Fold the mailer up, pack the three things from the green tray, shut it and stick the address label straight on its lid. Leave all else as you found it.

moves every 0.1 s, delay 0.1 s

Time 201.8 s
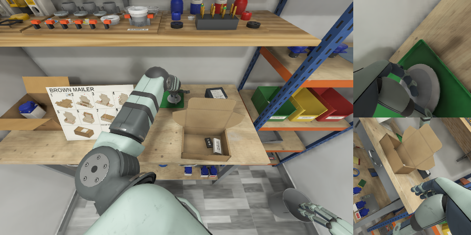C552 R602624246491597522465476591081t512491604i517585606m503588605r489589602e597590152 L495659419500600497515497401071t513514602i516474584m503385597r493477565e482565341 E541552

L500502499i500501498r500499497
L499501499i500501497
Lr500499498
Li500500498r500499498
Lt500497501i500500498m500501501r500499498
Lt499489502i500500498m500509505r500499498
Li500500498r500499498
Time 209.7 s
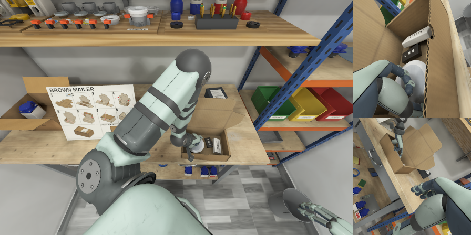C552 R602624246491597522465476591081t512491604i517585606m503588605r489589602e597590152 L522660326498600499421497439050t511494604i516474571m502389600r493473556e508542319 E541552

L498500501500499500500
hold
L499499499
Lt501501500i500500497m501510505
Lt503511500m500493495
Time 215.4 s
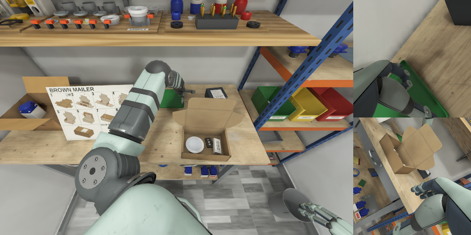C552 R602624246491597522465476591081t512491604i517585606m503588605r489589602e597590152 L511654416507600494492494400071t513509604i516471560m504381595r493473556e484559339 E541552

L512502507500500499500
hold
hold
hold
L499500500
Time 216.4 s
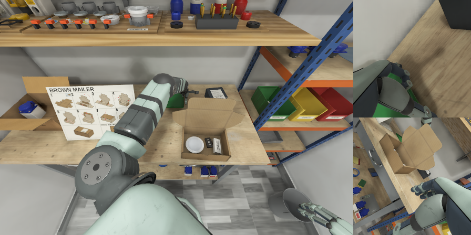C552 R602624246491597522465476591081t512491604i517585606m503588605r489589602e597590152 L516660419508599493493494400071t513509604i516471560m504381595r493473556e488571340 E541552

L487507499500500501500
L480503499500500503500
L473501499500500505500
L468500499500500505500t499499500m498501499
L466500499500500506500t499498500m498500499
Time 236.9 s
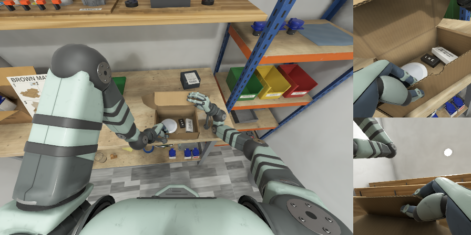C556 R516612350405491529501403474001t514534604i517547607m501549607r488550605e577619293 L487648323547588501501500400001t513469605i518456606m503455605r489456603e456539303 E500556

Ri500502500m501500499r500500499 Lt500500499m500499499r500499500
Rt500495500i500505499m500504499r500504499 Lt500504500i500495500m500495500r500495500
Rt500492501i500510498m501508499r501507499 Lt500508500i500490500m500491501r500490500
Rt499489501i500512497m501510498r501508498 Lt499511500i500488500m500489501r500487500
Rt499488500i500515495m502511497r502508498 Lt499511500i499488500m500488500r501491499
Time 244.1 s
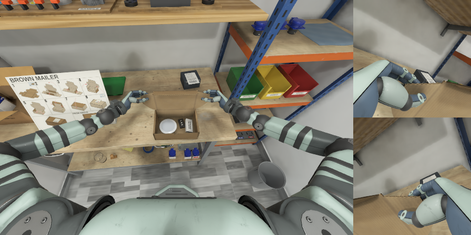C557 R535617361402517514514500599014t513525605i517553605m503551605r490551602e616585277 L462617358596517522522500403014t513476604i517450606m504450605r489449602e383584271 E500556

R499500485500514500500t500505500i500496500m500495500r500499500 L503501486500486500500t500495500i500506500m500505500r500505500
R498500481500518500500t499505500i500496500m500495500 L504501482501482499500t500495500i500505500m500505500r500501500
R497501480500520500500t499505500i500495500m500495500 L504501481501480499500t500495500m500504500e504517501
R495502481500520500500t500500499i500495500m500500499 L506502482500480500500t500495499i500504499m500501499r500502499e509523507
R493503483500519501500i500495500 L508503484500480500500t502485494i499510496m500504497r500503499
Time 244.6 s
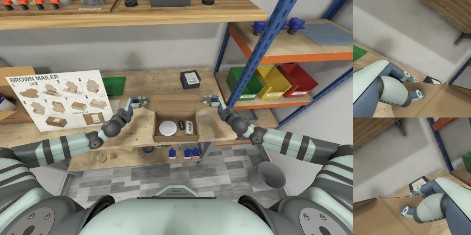C557 R535618355410518540541500591003t512531605i517547605m503546606r489550603e618587273 L463618352586517548548501412002t513471605i518456606m504456606r489453603e382588269 E500556

R491503485500519501500t501508498i500498499m501495498r500498499 L509504487500480499500t503475488i499515492m500507495r501504498
R491503488500519500500t502519494i500493497m501492498r500496499e470543520 L510504489500481499500t503474486i499515492r501505498e539556519
R492503491500515500500t503527488i499489494m501489496r500495498e467544516 L510504491499485500500t503474488i499515493m501509496e541558509
R492502494500511501500t503526487i499486493m501487494r501494497e469539510 L510504493499489500500t503477488i500517492m501510495e539555496
R491502496500509501500m501486492r501492497e468538506 L510504496500491500500t503477489e540559480
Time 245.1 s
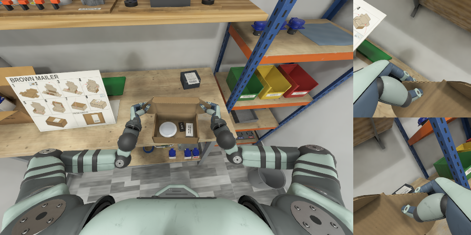C557 R533619349427517567568500574000t513535604i518545605m503547607r489550603e607604280 L466618346567516572573500432000t513467603i516458605m503455605r490453602e396611276 E500556

R488501496500508501500i500485492r501493497e465550491 L509504498500491500500e545558471
R487500496501508501500r501495498e454565471 L508504498500490500500e554553469
R488500497502512501500m501487494e436571458 L510505498500487500500e567548467
R488501498502515500500i496486493r500499500e423559458 L511506497501485500500e574537469
R488505495503515500500e430539464 L511510494502485500500t501475488m501507497r500500501e564524471
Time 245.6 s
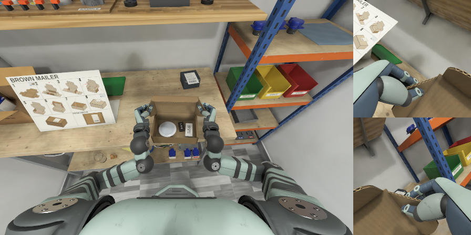C556 R529619347443516580581500558000t514535604i521544604m504545606r490546601e585633270 L469618345550516585586500449000t515468604i517458605m503457604r490457601e422639262 E500556

R487509491506513501500e448523470 L512514491505487500500e547514473
R488515487508509501500m497487493e471514468 L512519487507492501500r500502499e526509468
R490521484510504500500e491509463 L509525484509497501500e507506462
R492525484510500499500e500506462 L505529485509500501500e497504462
R493531487508499499500t501526486i494487494m499488494r500498499e502504466 L503534488507502501500e493502470
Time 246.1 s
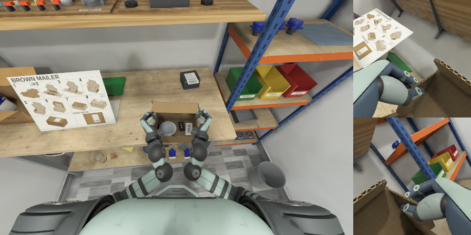C556 R527624341461504592592496539000t516535604i523545605m505546607r490547601e563646252 L473624338531503595595505469000t517467604i518456606m505456605r490458601e443647246 E500556

R494536490505498500500e503502475 L503536490506502501500e493501476
R495535490503498500500 L502533489504502501500e498500478
R495527491502498499500 L501525491502501501500e501500483
R494519493 L501516494e501500490
Rt498522488i497481492 L501510496
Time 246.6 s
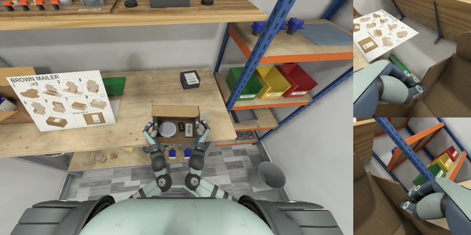C556 R527635335461492592592491539000t518538603i520549606m506550608r489549602e565647240 L473635333532493595595509469000t519466604i518455606m505455606r490459600e442648234 E500556

R494510496498499500500 L500506498500501500500t498477488i498521490m499510495
hold
Lt502486493i498516493m500502499r500501500
Lt501491496i498513494m500501500r500499500
Lt501496499i498510496m500499501r500499501
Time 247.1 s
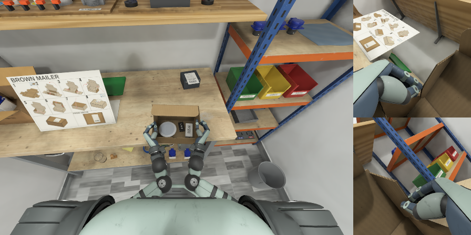C556 R527636335461491592592490538000t519539603i516550606m506551609r490545601e565647240 L473638332532493594594510469000t513459601i518457606m504463602r490458601e442648233 E500556

Lt500500501i497506498m500499502r499498501
L500501499t501500500i497502499m500497501r499498501
L500499498499501500500t501507501i500495501m499491502r499495500
L500496496498502500500t500520502i501481502m499481503r499486501
L500490492497502500500t499526502i502475501m499473503r500478500
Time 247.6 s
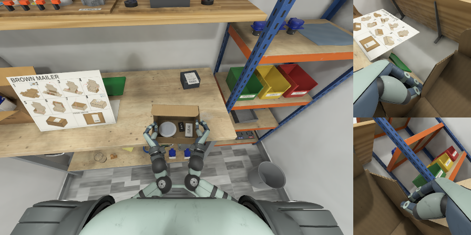C556 R527636335461491592592490538000t519539603i516550606m506551609r490545601e565647240 L474638331533494594594509468000t513463603i518457606m504461603r490455602e442647232 E500556

L501485490496503499500i501476499m500482501
L500483493496502499500t500511499i500483496m500488499
L499483497497501500500i498491495
L499484504497500500500t501501500i498499498
L499486510497500500500i499504501
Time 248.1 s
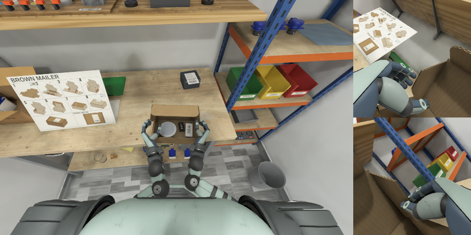C556 R527636335461491592592490538000t519539603i516550606m506551609r490545601e565647240 L474630328536500593593506464044t512488604i519429604m503434605r490433602e440647230 E500556

L498488515498500500500
L497489516498500500500i500503501e508501512
L498493513
L499496507
L499498503
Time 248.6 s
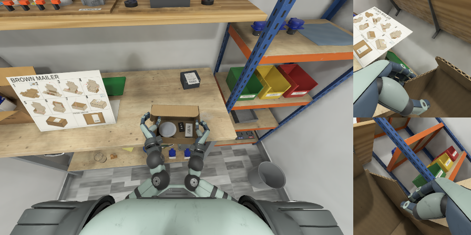C556 R527636334461491592592490538000t519539603i516550606m506551609r490545601e565647240 L474624335536504593593505464043t513488604i518432605m503433605r490433602e444648236 E500556

hold
hold
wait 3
L499501500
hold
hold
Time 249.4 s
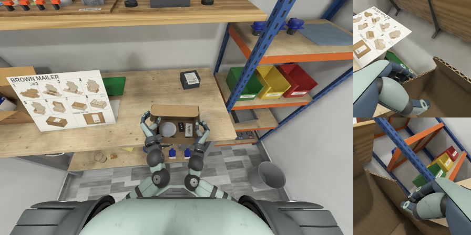C556 R527636334461491592592490538000t519539603i516550606m506551609r490545601e565647240 L474624336536504593593505464043t513488604i518433605m503433605r490433602e444648237 E500556

Lr500501500
Lt500496500i500504500m500504500r500504500
Lt500495500i500505500m500505500r500505500
Lt500495500i500505500m500505500r500505500
Lt500496500i500505500m500505500r500505500
Lt500496500i500505500m500505500r500505500
Lt500496500i500505500m500505500r500505500
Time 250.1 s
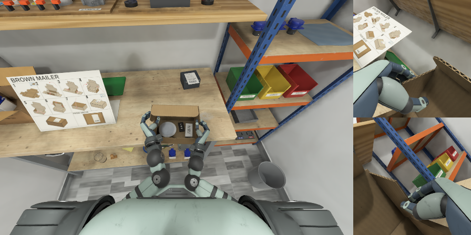C556 R527636334461491591592490538000t519539603i516550606m506551609r490545601e565647240 L474624336536504593593505464032t513483604i518438605m503439605r490439602e444648237 E500556

Lt500496500i500505500m500505500r500505500
Lt500496500i500505500m500505500r500505500
Lt500496500i500505500m501500500r500505500
Lt500495500i500499500r500499500
Lm500498500
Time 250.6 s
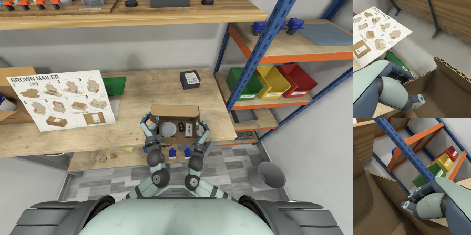C556 R527636334461491592592490538000t519539603i516550606m506551609r490545601e565647240 L473624336536504593593505464020t513477605i518445606m503445606r490446602e444648237 E500556

Lt500495500
L499500500t500495500
Lt500495500
Lt500495500
Lt500495500
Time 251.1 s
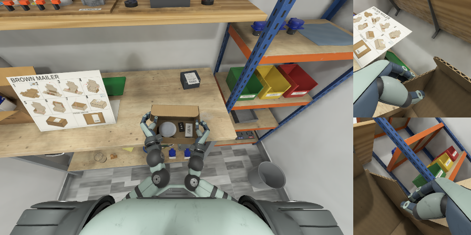C556 R527636334461491591592490538000t519539603i516550606m506551609r490545601e565647240 L473624336536504593593505464015t513470605i518443605m503443606r490443602e444648237 E500556

Lt500496500
Lt500496500i500501500m500501500
Lt500493497i500506499m500504499r500502499
Lt499499500i500502500m500503500r500503500
Lt500499500m500501500r500506500
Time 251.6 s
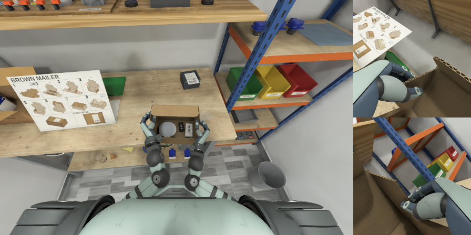C556 R527636334461491591592490538000t519539603i516550606m506551609r490545601e565647240 L473624336536504593593505464009t513465605i518443605m503443606r490444602e444648237 E500556

L500500499t501491496i500506498m500503498
Lt503480490i500512496m501506497r500504499
Lt503477487i499514495m501507497r500505498
Lr500506498
Lt502480489r500505498
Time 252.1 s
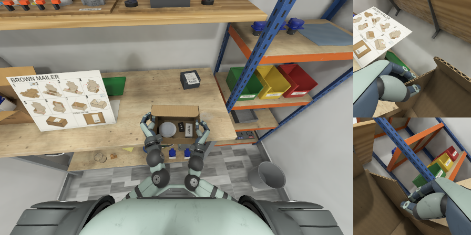C556 R527636334461491591592490538000t519539603i516550606m506551609r490545601e565647240 L473624336536504593593505464000t513458602i517447605m504447604r489447602e444648237 E500556

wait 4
L499500499
hold
hold
L499500500
hold
R496508498
R495505498
